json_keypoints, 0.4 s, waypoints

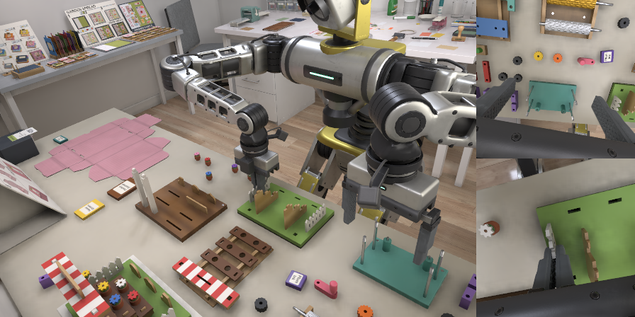R 305 -45 36, 0 0 -100, -12 99 0, 4. L 380 344 197, 0 0 -100, 0 -100 0, 110. Base. Camera 770 544 617, -48 -69 -54, -77 63 -12
{"right": {"points": [305.7, -45.5, 156.1, 306.8, -57.1, 36.1, 304.1, -33.7, 36.1]}, "left": {"points": [379.8, 344.0, 317.4, 379.8, 279.0, 197.4, 379.8, 409.0, 197.4]}, "base": [0.0, 0.0, 0.000]}

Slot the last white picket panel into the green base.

{"right": {"points": [305.4, -45.4, 153.4, 307.7, -64.5, 33.4, 303.2, -26.2, 33.4]}, "left": {"points": [379.9, 343.8, 317.5, 379.8, 278.8, 197.5, 379.9, 408.8, 197.5]}, "base": [-0.1, 0.0, 0.000]}
